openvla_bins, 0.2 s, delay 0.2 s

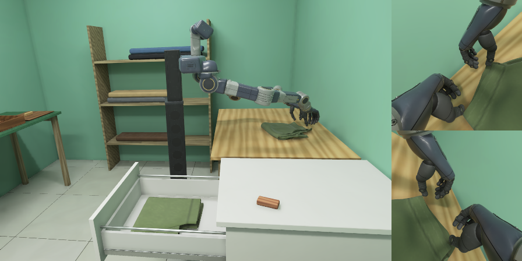R 732 -47 1698, 16 91 39, 76 -36 54, 21, tips 15 29 124, 21 65 125, 4 64 126, -13 65 121, -28 67 110. L 707 -84 1816, 19 95 26, -94 9 33, 21, tips 15 -29 124, 21 -65 125, 4 -65 126, -13 -65 122, -28 -67 109. Base. Camera 747, -4 -95 -30

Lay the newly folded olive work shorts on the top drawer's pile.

122 120 124 128 128 128 121 128 114 127 128 141 128 128 139 128 128 139 128 128 138 128 122 120 124 128 128 128 125 128 142 127 128 115 128 128 118 128 128 114 128 128 117 128 128 128 128
